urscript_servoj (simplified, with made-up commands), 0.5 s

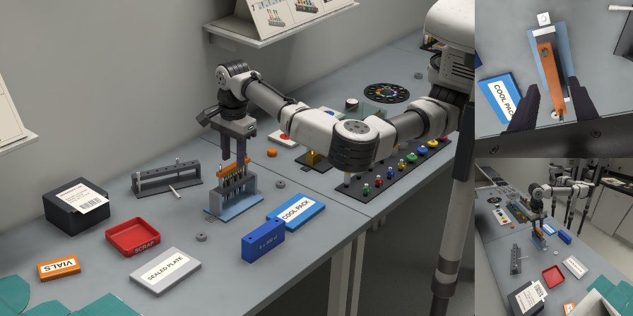R joints -90 94 84 101 -95 -95 -101, 632 327 141, 0 0 -100, 100 0 0, 38. Torso joints 669. Base. Camera -413 1424 1038, 59 -63 -51, -73 -68 0
servoj([-1.5778, 1.6397, 1.4619, 1.7574, -1.6574, -1.6607, -1.7564])
rq_move(166)
set_torso([0.669])
set_base([0.000, 0.000, 0.0000])

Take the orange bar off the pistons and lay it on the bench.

servoj([-1.5798, 1.6120, 1.4857, 1.7664, -1.6256, -1.6417, -1.7591])
